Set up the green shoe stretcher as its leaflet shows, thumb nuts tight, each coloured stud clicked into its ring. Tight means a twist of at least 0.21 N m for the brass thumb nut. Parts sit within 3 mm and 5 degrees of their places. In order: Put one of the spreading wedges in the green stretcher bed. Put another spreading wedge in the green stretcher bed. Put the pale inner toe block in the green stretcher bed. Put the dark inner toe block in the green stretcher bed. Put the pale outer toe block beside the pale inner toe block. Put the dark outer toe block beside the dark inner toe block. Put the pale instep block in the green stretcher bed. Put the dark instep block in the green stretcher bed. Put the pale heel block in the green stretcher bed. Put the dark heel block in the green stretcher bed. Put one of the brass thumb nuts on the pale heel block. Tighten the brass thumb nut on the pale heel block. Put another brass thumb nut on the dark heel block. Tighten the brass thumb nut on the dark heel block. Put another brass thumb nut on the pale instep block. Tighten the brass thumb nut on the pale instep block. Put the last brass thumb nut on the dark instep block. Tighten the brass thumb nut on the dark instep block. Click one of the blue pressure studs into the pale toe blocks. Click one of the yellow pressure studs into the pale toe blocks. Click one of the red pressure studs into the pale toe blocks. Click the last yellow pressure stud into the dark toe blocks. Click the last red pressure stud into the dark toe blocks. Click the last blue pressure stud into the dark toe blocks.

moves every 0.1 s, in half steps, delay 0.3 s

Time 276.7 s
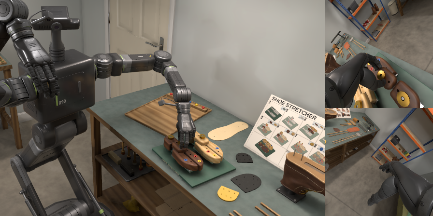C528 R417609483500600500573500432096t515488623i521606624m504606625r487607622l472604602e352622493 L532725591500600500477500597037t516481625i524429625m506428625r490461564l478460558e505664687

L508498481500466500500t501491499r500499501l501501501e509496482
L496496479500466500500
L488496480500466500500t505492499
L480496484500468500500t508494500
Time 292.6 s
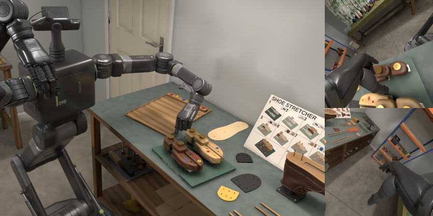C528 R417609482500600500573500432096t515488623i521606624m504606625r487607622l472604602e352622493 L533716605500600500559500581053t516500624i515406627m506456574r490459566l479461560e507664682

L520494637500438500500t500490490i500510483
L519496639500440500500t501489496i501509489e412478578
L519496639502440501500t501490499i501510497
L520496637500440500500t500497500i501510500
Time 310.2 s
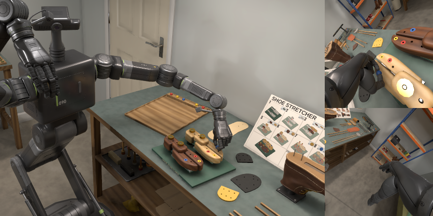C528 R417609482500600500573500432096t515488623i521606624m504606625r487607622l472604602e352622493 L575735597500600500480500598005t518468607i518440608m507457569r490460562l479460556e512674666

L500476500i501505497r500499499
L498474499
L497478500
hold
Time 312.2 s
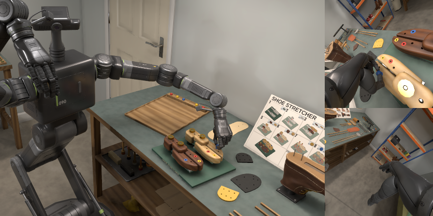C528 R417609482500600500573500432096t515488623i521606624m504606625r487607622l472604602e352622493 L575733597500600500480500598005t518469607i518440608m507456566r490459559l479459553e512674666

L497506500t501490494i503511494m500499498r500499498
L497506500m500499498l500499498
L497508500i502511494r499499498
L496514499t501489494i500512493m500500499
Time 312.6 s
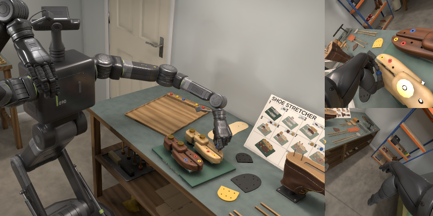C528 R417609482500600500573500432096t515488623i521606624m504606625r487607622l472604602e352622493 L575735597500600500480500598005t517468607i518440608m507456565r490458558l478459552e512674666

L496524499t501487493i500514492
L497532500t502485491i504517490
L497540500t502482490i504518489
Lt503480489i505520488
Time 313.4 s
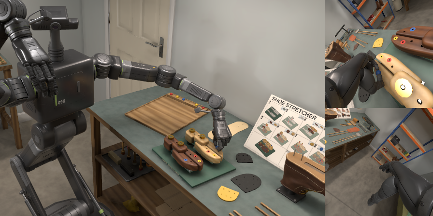C528 R416609483500600500574500432096t515488623i521606624m504606625r487607622l472604602e352622493 L575736597501600499479502598006t517468605i518439607m507455563r490457556l478458551e511676665

L498522499t502482491i504519490m500500499
L498508499t502484493i503517492
L498500499t502486494i503515493e500490503
L497494497t501487494i502514493
L496492499t501488494i501512493
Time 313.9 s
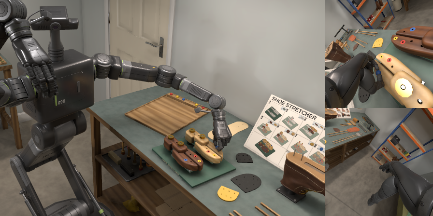C528 R416609483500600500573500432096t515488623i521606624m504606625r487607622l472604602e352622493 L575736597501600499480501598006t517468606i518439607m507455563r490457556l478458551e511676665

L497490497t501489494
Li502511494
hold
Lt501490494i502510494
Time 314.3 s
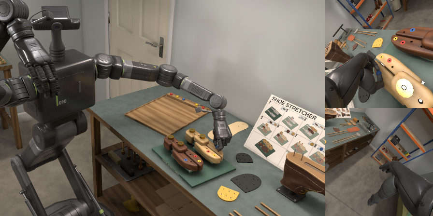C528 R417609482500600500573500432096t515488623i521606624m504606625r487607622l472604602e351622493 L575735597500600500480500598006t517468607i518440609m507455562r490457556l478458551e512674666

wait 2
Lt500495497i501505497
Lt499500500i499500500
Lt500501500i500499500
L497494500t500502500i500498500
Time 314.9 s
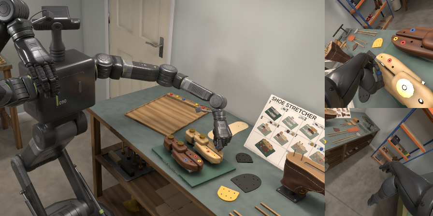C528 R417609483500600500573500432096t515488623i521606624m504606625r487607622l472604602e351622493 L575735597500600500480500598006t518469607i518441609m507455562r490457556l478458551e512674666

Lt500503500i500497500
Lt500505499i499493499m500501503r500501502l500501502
Lt500503499m500502507r500501504l500501503
Lt500501499m500501509l501502506
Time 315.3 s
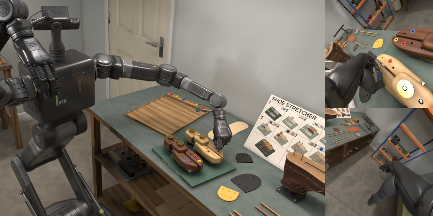C528 R417609483500600500573500432096t515488623i521606624m504606625r487607622l472604602e351622493 L575734597500600500480500598008t518470608i518439609m507455562r490457556l478458551e512674666

Li500499500m500501507r500501506l500501504
Lm500500505l500500503
L496482502r500501505l500500502
L497454503
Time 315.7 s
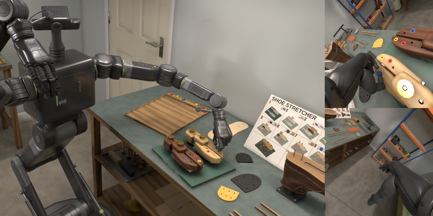C528 R417609482500600500573500432096t515488623i521606624m504606625r487607622l472604602e351622493 L575735597500600500480500598013t518473607i517433608m507457570r490458560l478460555e512674666

L493434525500494500500l501500501
L483434563500486500500m500499501l501500501
L473452604500478500500
L468476629500472500500
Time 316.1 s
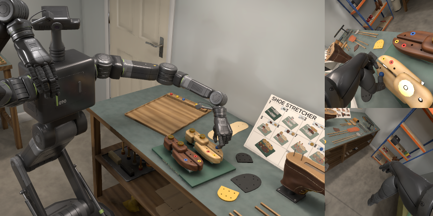C528 R417609482500600500573500432096t515488623i521606624m504606625r487607622l472604602e352622493 L575729597500600500480500598013t518473606i517433608m507457573r490460565l478460558e512672667

L465492639500470500500l500501501
L465498642500468500500
L464498640499468502500
L462498639499468502500
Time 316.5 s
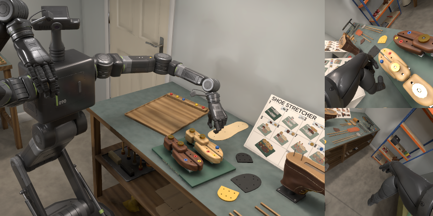C528 R417609483500600500573500432096t515488623i521606624m504606625r487607622l472604602e351622493 L570722618500600500465500594013t518473606i517433608m507456574r490460566l479460559e505666686

L462498639500470500500e419458578
L464498640500470500500
L465498639500470500500
L467498640502468501500
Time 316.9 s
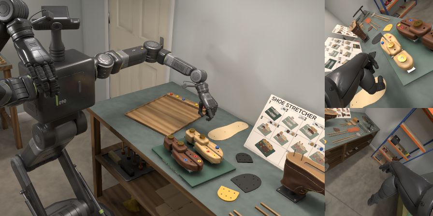C528 R417609483500600500573500432096t515488623i521606624m504606625r487607622l472604602e352622493 L563722646500600499445501584013t518473606i517433608m507456574r490460566l478461559e490658707

L465498639502468501500
L466500637502468501500
L466498637500470500500
L467498640500470500500
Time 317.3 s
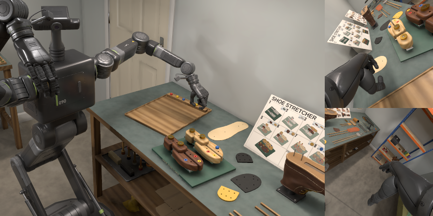C528 R417609483500600500573500432096t515488623i521606624m504606625r487607622l472604602e352622493 L556722674500600500428500570013t518473606i517433608m507456574r490460566l478461559e474650719

L467498640500470500500
L466498637502468501500
L466498637502468501500
L466498637502468501500
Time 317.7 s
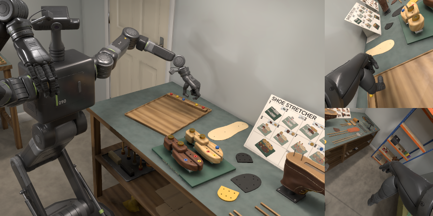C528 R417609483500600500573500432096t515488623i521606624m504606625r487607622l472604602e352622493 L549722703501600499415501553013t518473606i517433608m507456574r490460566l478461559e459647725

L466504637500470500500
L466512637500470500500
L469532627500470500500
L475554608502474501500
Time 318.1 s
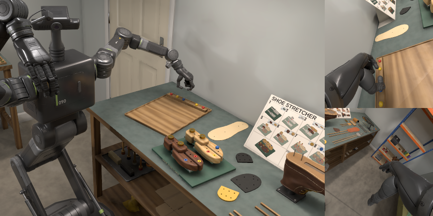C528 R417609483500600500573500432096t515488623i521606624m504606625r487607622l472604602e352622493 L541722734500600499405500531013t518473606i517433608m507456574r490460566l478461559e448650728

L482566576502482501500
L492568542503490500500
L497550516
L499524502
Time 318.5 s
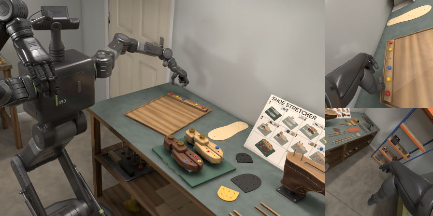C528 R417609483500600500573500432096t515488623i521606624m504606625r487607622l472604602e352622493 L536732757500600499401500514013t518473606i517433608m507456574r490460566l478461559e448659728

hold
hold
hold
L501498498
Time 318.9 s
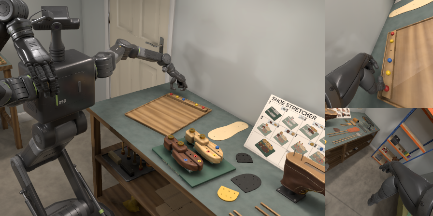C528 R417609483500600500573500432096t515488623i521606624m504606625r487607622l472604602e352622493 L536739759500600499401500512013t518473606i517433608m507456574r490460566l478461559e449664728

hold
L500504490
L499514479
L499526476
L501536480
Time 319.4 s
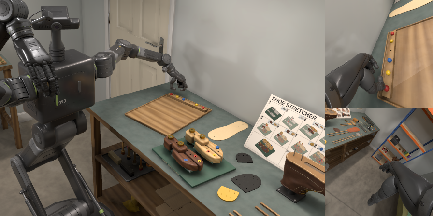C528 R417609483500600500573500432096t515488623i521606624m504606625r487607622l472604602e352622493 L535739759500600500401500512013t518473606i517433608m507456574r490460566l478461559e449664728

L500536487e505516497
L501532493
L500520497
hold
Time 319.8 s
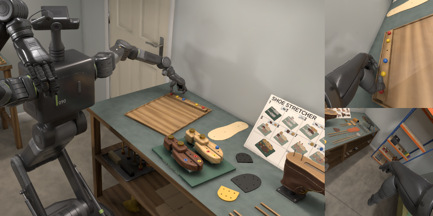C528 R417609483500600500573500432096t515488623i521606624m504606625r487607622l472604602e352622493 L535744756500600500401500512013t518473606i517433608m507456574r490460566l478461559e449666728

L500500497
hold
hold
hold
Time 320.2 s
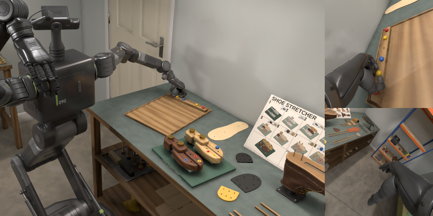C528 R417609483500600500573500432096t515488623i521606624m504606625r487607622l472604602e352622493 L535749755500600500401500512013t518473606i517433608m507456574r490460566l478461559e450669727

hold
hold
L503498497
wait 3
L497496497
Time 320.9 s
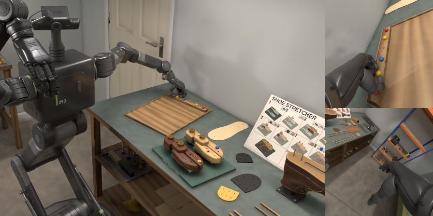C528 R417609483500600500573500432096t515488623i521606624m504606625r487607622l472604602e352622493 L536749755500600500401500512013t518473606i518434608m507456574r490460566l478461559e450669727

hold
L497496497
hold
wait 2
Lt500495500i501505500
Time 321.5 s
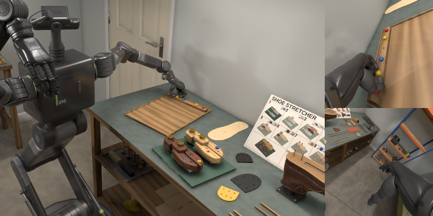C528 R417609483500600500573500432096t515488623i521606624m504606625r487607622l472604602e352622493 L535749755500600500401500512013t518473606i517433608m507456574r490460566l478461559e450668728

L500498500
Li500505500
Lt500498500i500505500
L500496497i500505500
Lt500502499i500502499
Lt500498498i501503498m500500498r500500498l501500499
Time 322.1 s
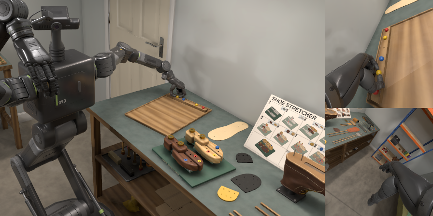C528 R417609483500600500573500432096t515488623i521606624m504606625r487607622l472604602e352622493 L535749755500600500401500512007t518469607i518438608m507456574r490460566l478461559e450669727

Lt500495497i501505496m500500497r500500497l501500497
L500496497m500500497
L500494497t501494498i501507497m500500497r500500497l501499497
L500490497t500497499i501505499m500500497r500500497l501499497
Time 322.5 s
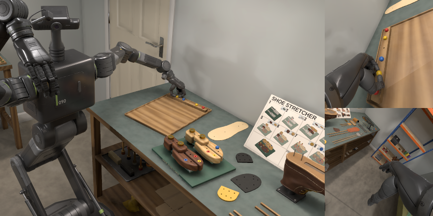C528 R417609483500600500573500432096t515488623i521606624m504606625r487607622l472604602e352622492 L535749755500600500401500512006t518470606i518441608m507456574r490460566l478461559e450668728

L500486497t500498499i501504499m500500497
L501470496m500500497r500500497l500500498
L501446493m500500497r500499498l500499499
L504420480502504501500
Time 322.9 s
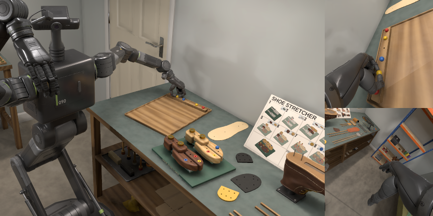C528 R417609483500600500573500432096t515488623i521606624m504606625r487607622l472604602e352622493 L535748755500600500401500512005t518468607i518440608m507456569r490460561l479460555e449668728

L507400459502508501500
L514402429500516500500r500499499e487426500
L520422398500522500500t500497498i500505497m500500499l500500499
L525450376499528502500t500496498i501506497m500499498r500499498
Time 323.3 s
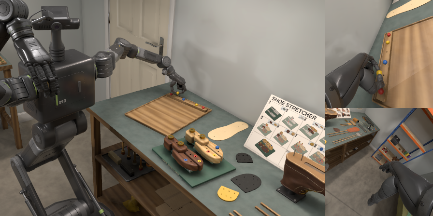C528 R417609483500600500573500432096t515488623i521606624m504606625r487607622l472604602e352622492 L535739754500600500401500513005t518468607i518440609m507456566r490459559l479459553e447661729

L528474363499532502500t500495497l500499498
L529490359498532499500t500497498i501504497r500499498
L529498359498532499500t500498499i500504498r500499500l501500500
L529498359498532499500m500501501r500500501l500501501
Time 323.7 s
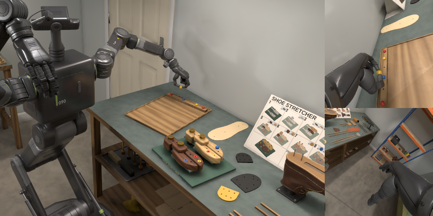C528 R417609483500600500573500432096t515488623i521606624m504606625r487607622l472604602e352622493 L540723733500600501404499529005t518468607i518440608m507455565r490458558l478459552e447647728

L528498358500532500500t500498498
L526498359500532500500i501504498
L528498358500532500500
L529498359500532500500
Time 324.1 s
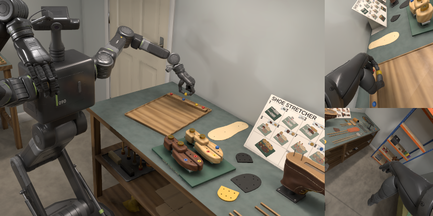C528 R417609483500600500573500432096t515488623i521606624m504606625r487607622l472604602e352622493 L545723708500600500412500547005t518468607i518440608m507455564r490458557l479459552e453646726

L529498359500532500500
L529498359498532499500
L529498359498532499500
L528498361500532500500
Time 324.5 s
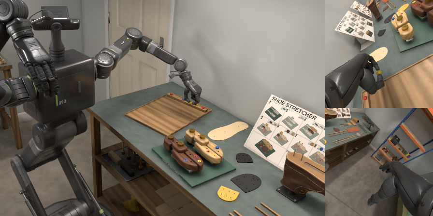C528 R417609483500600500573500432096t515488623i521606624m504606625r487607622l472604602e352622493 L550723681500600501424500565005t518468607i518440608m507456565r490458558l478459552e466647722

L528496361500532500500
L528496361500532500500
L529496359498532499500
L528498361498532499500
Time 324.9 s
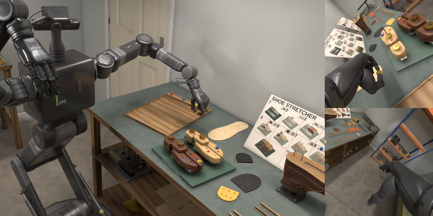C528 R417609483500600500573500432096t515488623i521606624m504606625r487607622l472604602e352622493 L557723650500600500443500582005t518468607i518440608m507456565r490458558l478459552e485656711

L527498362500532500500i501505497
L528498361501532498500t500497498i501506497
L528496361500530497500t500496498i501507497m500499499r499499499l501499499e561530377
L525500364498530499500t500495497i501507496m500499498r499499498e553522368
